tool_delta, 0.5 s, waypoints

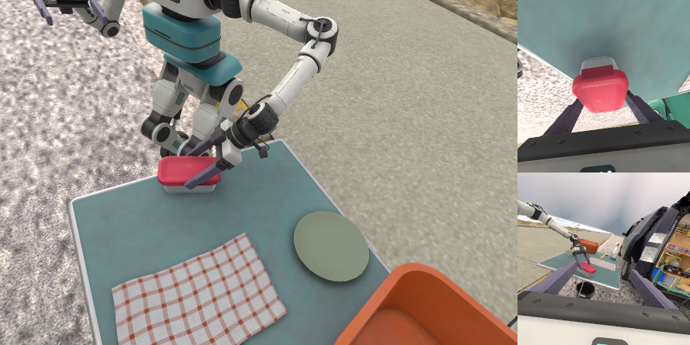R -461 420 889, 58 7 -81, -80 -12 -59, 128. L -100 646 559, -68 72 -9, 13 0 -99, 97. Camera 708, 11 74 66, 99 -14 0

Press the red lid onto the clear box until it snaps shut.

R500501501500500500500 L501499499501503500521
